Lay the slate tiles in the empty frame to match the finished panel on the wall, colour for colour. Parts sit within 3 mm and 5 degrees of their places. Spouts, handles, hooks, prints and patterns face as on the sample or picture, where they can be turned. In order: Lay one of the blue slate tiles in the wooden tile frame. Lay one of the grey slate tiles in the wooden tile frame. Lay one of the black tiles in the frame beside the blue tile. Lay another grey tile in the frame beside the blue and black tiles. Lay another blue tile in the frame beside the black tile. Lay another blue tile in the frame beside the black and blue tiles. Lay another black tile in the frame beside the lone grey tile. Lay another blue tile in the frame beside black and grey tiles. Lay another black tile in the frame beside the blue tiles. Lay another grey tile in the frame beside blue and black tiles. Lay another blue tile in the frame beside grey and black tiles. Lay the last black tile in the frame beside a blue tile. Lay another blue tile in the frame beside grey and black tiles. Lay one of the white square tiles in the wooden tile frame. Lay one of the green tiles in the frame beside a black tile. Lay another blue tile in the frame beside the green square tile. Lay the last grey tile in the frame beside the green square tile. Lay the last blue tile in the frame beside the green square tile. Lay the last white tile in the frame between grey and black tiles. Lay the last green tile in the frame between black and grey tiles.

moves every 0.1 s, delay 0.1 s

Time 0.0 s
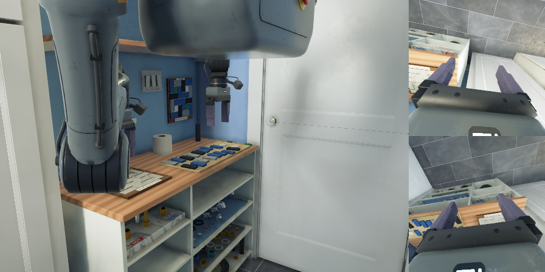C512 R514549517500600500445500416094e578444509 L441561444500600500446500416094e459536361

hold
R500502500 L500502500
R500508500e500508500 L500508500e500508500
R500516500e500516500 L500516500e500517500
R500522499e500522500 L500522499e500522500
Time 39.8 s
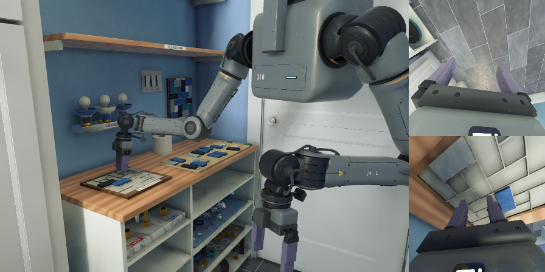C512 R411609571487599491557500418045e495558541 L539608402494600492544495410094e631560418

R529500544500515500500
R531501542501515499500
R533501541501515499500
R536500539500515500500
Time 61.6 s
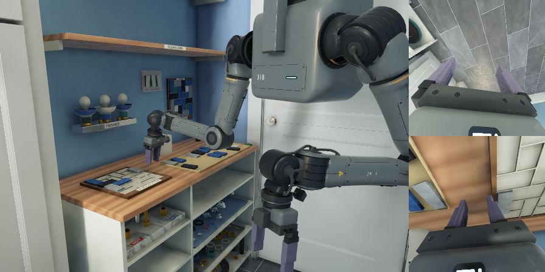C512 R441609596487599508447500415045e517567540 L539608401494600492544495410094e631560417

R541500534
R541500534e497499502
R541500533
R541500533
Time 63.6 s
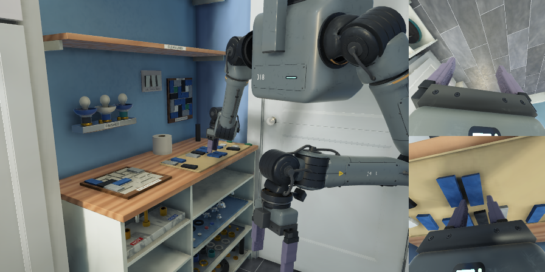C512 R512611653487599508447500415045e525562564 L539608401494600492544495410094e631560417

hold
R500505500
R499510501
R500511500
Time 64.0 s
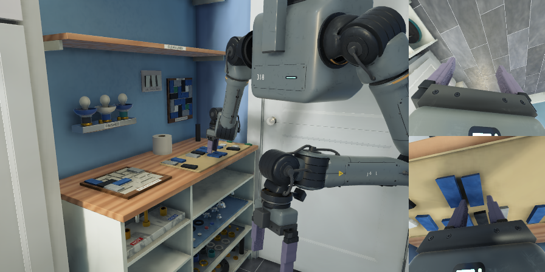C512 R512613653487599508447500415045e526562564 L539608401494600492543495410094e631560417

R500509500
R500506500
hold
hold
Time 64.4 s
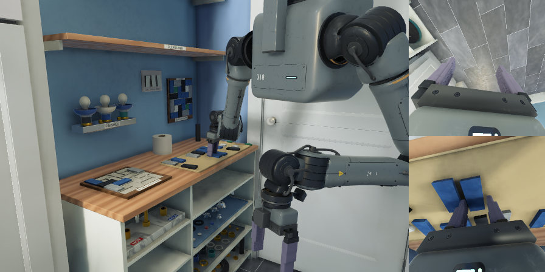C512 R512616653487599508447500415045e528562564 L539608401494600492543495410094e631560417

R500499500500500500460
R500499500500500500460
R500500500500500500460
hold
R500500500500500500463
hold
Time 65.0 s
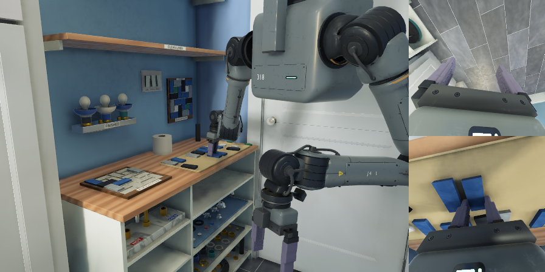C512 R512616653487599508447500415036e528562564 L539609402494600492544495410094e631560417

hold
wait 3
R500492500
R499485499
R492484497
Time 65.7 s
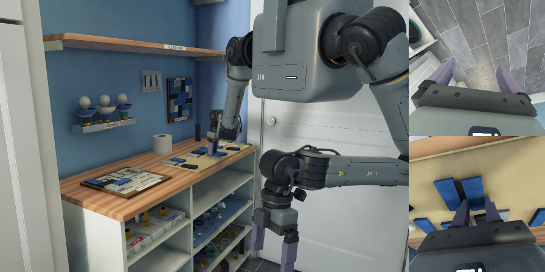C512 R512613653487599508447500415036e526562564 L539608401494600492544495410094e631560417

R485487492
R476490485
R468492479e484502485
R461495474e484503482
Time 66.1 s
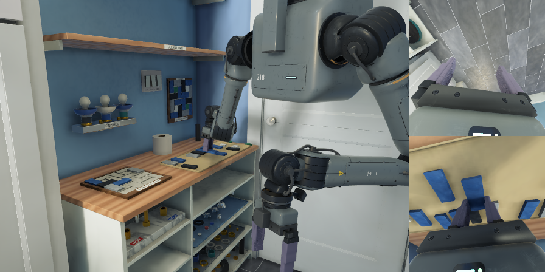C512 R504608648487599508447500415036e521562561 L539609402494600492544495410094e631560417

R456497472
R455499470
R456499469
R456500469
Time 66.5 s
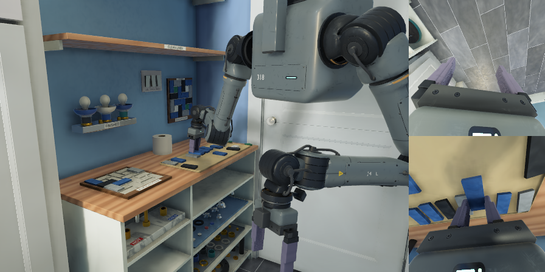C512 R485607636488599508447500415036e515564552 L539608401494599492544495410094e631560417

R457500469
R457500468
R457500467
R458500466
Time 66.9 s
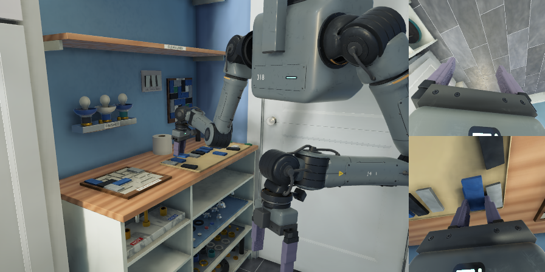C512 R466607622488599508447500415036e515566544 L539608401494600492543495410094e631560417

R459500466
R459500466
R459500466
R460499465
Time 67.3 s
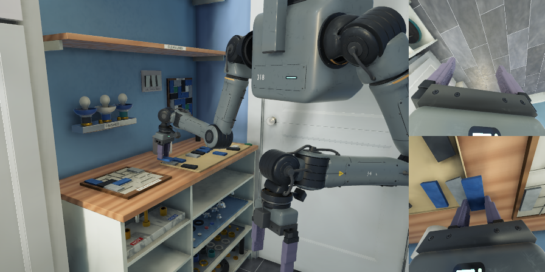C512 R445607605488599508447500415036e515566542 L539608401494600492544495410094e631560417

R460499464
R460500463
R461500463
R462499463
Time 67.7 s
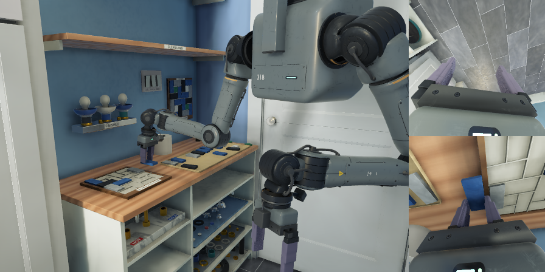C512 R427607588488599508447500415036e511565543 L539609401494600492544495410094e631560417

R462500462
R462500461
R464500462
R467501464
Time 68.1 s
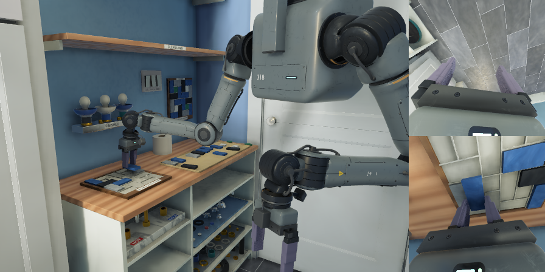C512 R413607574488599508447500415036e506562544 L539608401494600492544495410094e631560417

R472503468
R479503477
R486504485
R493506493e494496503
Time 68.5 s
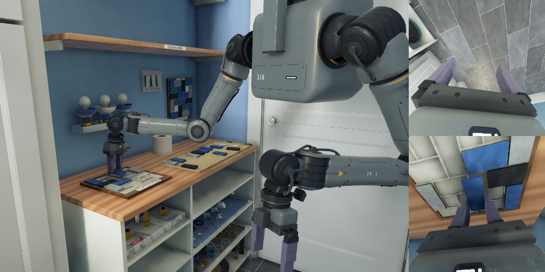C512 R402609562488599508447500415036e497559544 L539608401494599492544495410094e631560417

R498507497e498498504
hold
hold
hold
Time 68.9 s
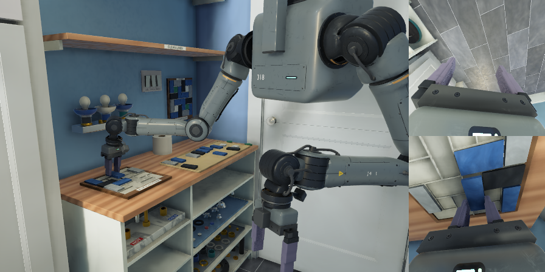C512 R400611560487599508447500415036e496557545 L539609402494600492544495410094e631560417

hold
R500503501
R500505500500499500500
R501506500
R500506500
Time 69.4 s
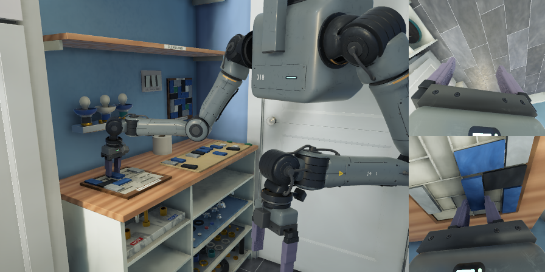C512 R401612560487599508448500415036e496558546 L539609402494600492544495410094e631560417

R500506500
R500506500
hold
R500501500
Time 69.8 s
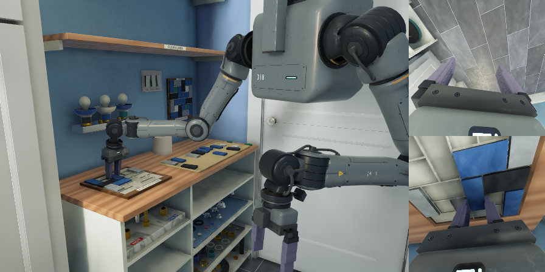C512 R401615560487599508448500415036e496558546 L539608402494600492544495410094e631560417

hold
hold
R500500500500500500510
R500500500500500500509
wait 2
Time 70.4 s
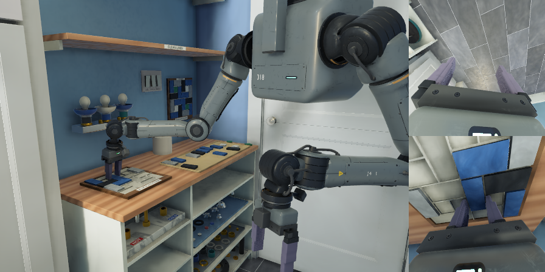C512 R401615560487599508448500415046e496558546 L539609402494600492544495410094e631560417

hold
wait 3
R500494500
R501489501
R506489504
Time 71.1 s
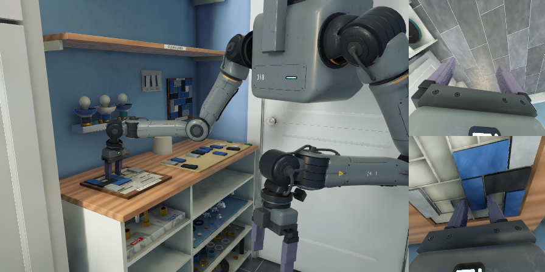C512 R401613560487599508448500415045e496558546 L539608402494600492544495410094e631560417

R513492507500499500500
R523494512500498500500
R531496516500498500500
R538497521500498500500
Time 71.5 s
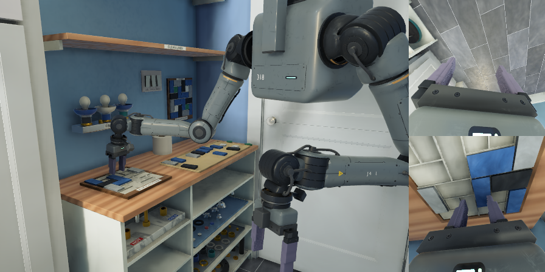C512 R406610563487599508449500414045e501560544 L539608401494600492544495410094e631560417

R541499523500498500500
R543500524500498499500
R543500524500498499500
R542500524500498500500
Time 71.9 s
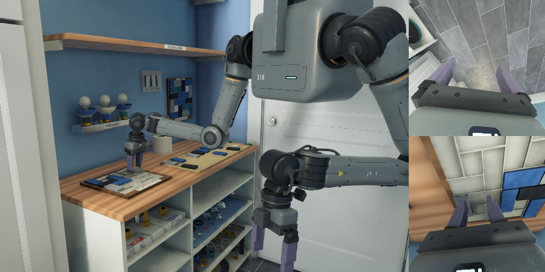C512 R426609574486599507452500412045e516567537 L539609402494600492544495410094e631560417

R543500524501498500500
R543501524501498499500
R542501524500498499500
R542500523e502500482
